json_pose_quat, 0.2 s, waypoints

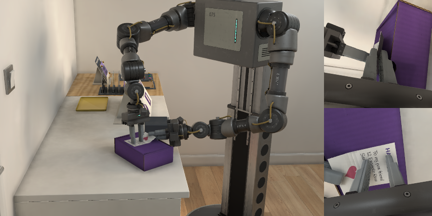R 556 -56 83, 3 14 -99, 100 -3 3, 29. L 481 -55 83, 78 -61 -13, -14 3 -99, 6. Base. Camera 1521 1223 745, -62 -72 -31, -76 65 1
{"right": {"position": [0.556, -0.056, 0.083], "rotation": [0.038, -0.714, -0.696, -0.060], "gripper": 0.029}, "left": {"position": [0.481, -0.055, 0.083], "rotation": [0.272, -0.349, 0.664, -0.603], "gripper": 0.006}, "base": [0.000, 0.000, 0.000]}

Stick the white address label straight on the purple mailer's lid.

{"right": {"position": [0.557, -0.056, 0.077], "rotation": [0.041, -0.717, -0.693, -0.064]}, "left": {"position": [0.478, -0.053, 0.081], "rotation": [0.269, -0.345, 0.665, -0.605], "gripper": 0.008}, "base": [0.000, 0.000, -0.001]}
